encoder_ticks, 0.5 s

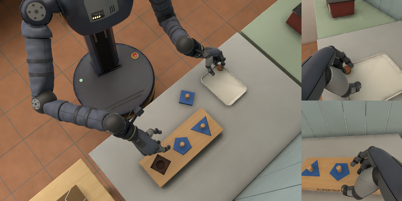R joints 49 25 -47 89 50 -53 57, 642 -12 112, 0 68 -73, 100 2 2, 32, tips 15 14 124, 15 79 126, 6 44 74, -10 40 66, -22 39 60. L joints 4 13 -6 126 -34 -106 104, 463 358 52, 56 10 -82, 18 -98 0, 23, tips 15 -20 124, 15 -73 125, 7 -44 74, -10 -40 66, -21 -39 59. Torso joints 652. Base. Camera 873 -189 1254, -32 17 -93, 47 89 0
2605,2332,1514,3058,2623,1450,2694,32,15,14,124,15,79,126,6,44,74,-10,40,66,-22,39,60,2090,2198,1978,3482,1666,836,3227,23,15,-20,124,15,-73,125,7,-44,74,-10,-40,66,-21,-39,59,652,0,0,2048

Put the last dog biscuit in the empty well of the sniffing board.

2547,2505,1589,3167,2678,1449,2733,32,15,14,124,15,79,126,6,44,74,-10,40,66,-21,39,59,2039,2193,2035,3473,1659,878,3258,23,15,-20,124,15,-73,125,6,-43,74,-10,-40,66,-21,-39,59,652,0,0,2048
